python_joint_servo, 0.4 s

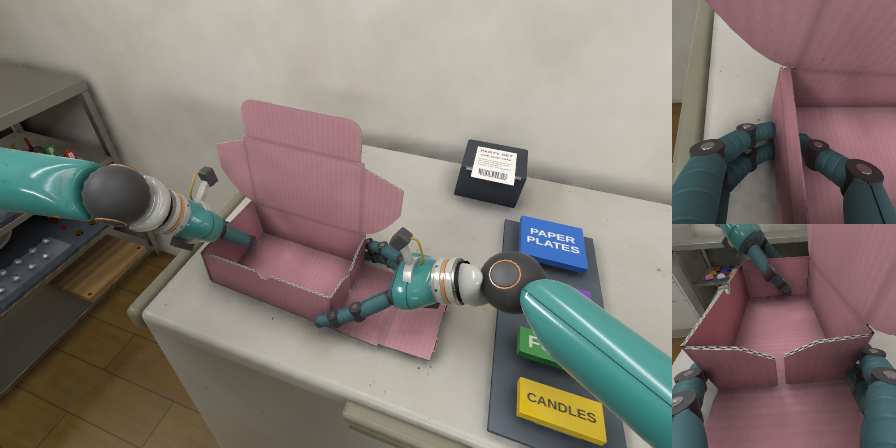R joints 76 65 -52 99 124 -41 30, 551 -56 812, 11 88 -46, 99 -13 0, 126, tips 0 -80 143, 12 74 147, -12 71 148. L joints 103 75 -79 120 -128 54 -15, 586 147 806, 58 -25 -78, -22 -97 15, 14, tips 0 17 144, 12 -14 145, -12 -14 145. Torso joints 347. Base. Camera 193 -158 1269, 70 24 -68, 32 -95 0
right.servo_j([1.331, 1.141, -0.899, 1.724, 2.164, -0.710, 0.530])
right.gripper.move(0.126)
right.move_thumb(0.000, -0.080, 0.143)
right.move_index(0.012, 0.074, 0.147)
right.move_middle(-0.012, 0.071, 0.148)
left.servo_j([1.790, 1.306, -1.386, 2.099, -2.240, 0.938, -0.262])
left.gripper.move(0.014)
left.move_thumb(0.000, 0.017, 0.144)
left.move_index(0.012, -0.014, 0.145)
left.move_middle(-0.012, -0.014, 0.145)
torso.move(0.347)
base.move(0.000, 0.000, 0.000)

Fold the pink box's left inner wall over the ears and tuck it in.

right.servo_j([1.332, 1.141, -0.900, 1.724, 2.164, -0.711, 0.530])
right.gripper.move(0.120)
right.move_thumb(0.000, -0.072, 0.147)
right.move_index(0.012, 0.068, 0.148)
right.move_middle(-0.012, 0.062, 0.151)
left.servo_j([1.790, 1.307, -1.385, 2.099, -2.238, 0.934, -0.263])
left.gripper.move(0.001)
left.move_thumb(0.000, -0.003, 0.135)
left.move_index(0.012, 0.000, 0.140)
left.move_middle(-0.012, 0.001, 0.139)
